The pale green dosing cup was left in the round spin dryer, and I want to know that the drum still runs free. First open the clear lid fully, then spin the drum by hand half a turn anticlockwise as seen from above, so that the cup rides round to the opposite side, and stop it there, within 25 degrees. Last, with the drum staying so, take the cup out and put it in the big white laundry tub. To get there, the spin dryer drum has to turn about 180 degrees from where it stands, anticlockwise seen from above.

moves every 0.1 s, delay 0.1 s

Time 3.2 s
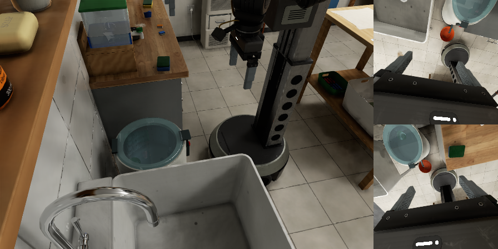C545 R480599509500600500480500598110e518510564 L535607407500600500480500598110e594519402

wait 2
L502501498
L504503496501500501500
L506505493502501502500
L509508490503502502500e514510493
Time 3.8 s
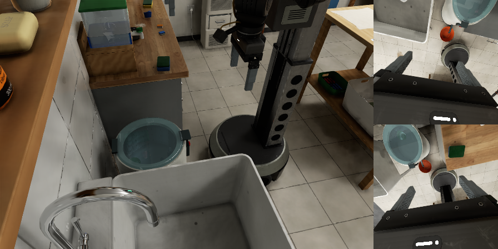C545 R480599509500600500480500598110e518511564 L536608406499600501480499598110e595520401

L511512488504502502500e517512492
L513515488504502503500e521517490
L514519488505503504500e524523488
L515524489506505504500e524528487
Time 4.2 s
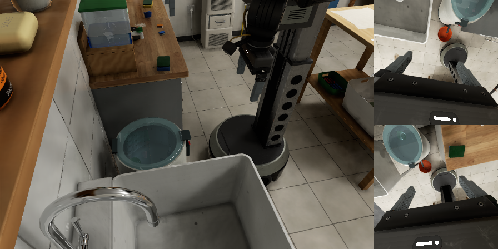C545 R480599508500600500480500598110e518511564 L540613401495600507483492598110e602526397

L515530492507506505500e523530488
L513535496508507505500e523536487
L511540501508509506500e520543487
L508544507509511507500e515546489
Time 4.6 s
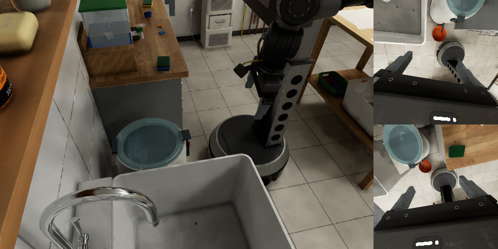C545 R480599508500600500480500598110e518511564 L546627398489598519494480598110e612539392

L503548514509514507500e511550489
L498551520508517508500e502553491
L493553528508520509500e495556493
L488553534507523510500
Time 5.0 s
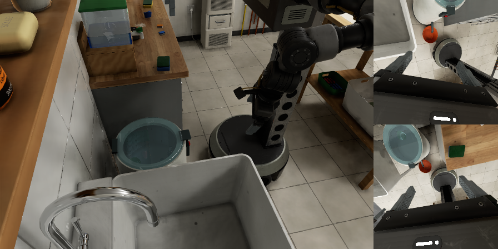C545 R480599508500600500480500598110e518511564 L547647404485593534518468593110e616560387

L483552540506526512500e482554498
L480550545504528513500e473549500
L476546550503531514500e465545503
L475542552501533514500e459540506
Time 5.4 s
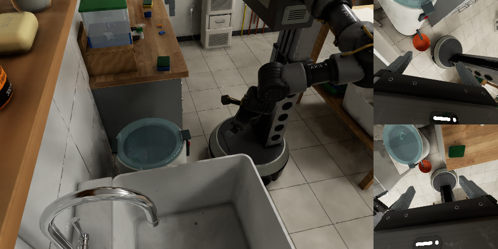C545 R480599508500600500480500598110e518511564 L539669422485586548558468575110e609583386

L476539553500535515500e454534508
R500500501 L475534552498536516500e450529511
L476530550497537516500e446523514
L478526545495538515500e444514516
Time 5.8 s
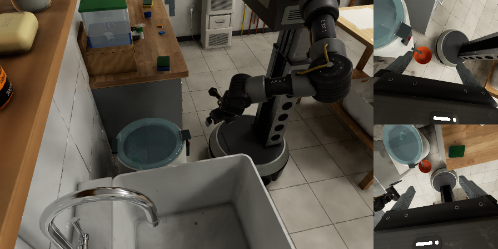C545 R480599508500600500480500598110e518511564 L529685444493584554592485535110e590598390

L480522539494539515500e444507518
L480518532492539515500e445499519
L481515524491538515500e447492520
L481512515490537514500e450488521
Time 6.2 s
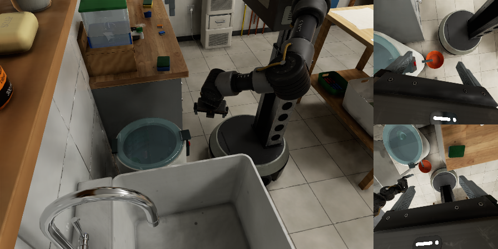C545 R480599508500600500480500598110e518511564 L520694459503588547598507480110e566602397

L481509508489536513500e453485523
L480506502489534511500e457482523
L480503496488532510500e462480522
L480501491488529509500e467480521
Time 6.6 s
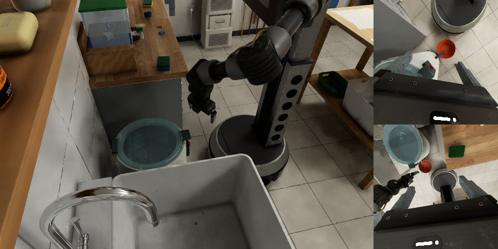C545 R480599509500600500480500598110e518510564 L512698462507595530572516433110e547596407

L480498487488527508500e471478520
L481496486489524507500e476478518
L482495486490520506500e479480517
L484494487491517504500e483482515
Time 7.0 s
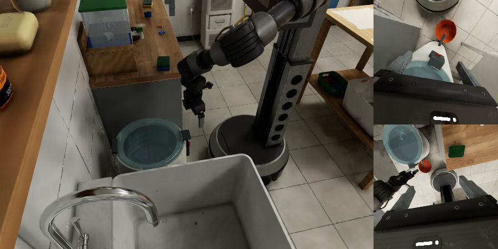C545 R480599509500600500480500598110e518511564 L504697456504599512540509409110e534587415

L487494488492513503500e487486512
L489495490494510503500e491489509
L493496493496507502500
L497498497498504501500
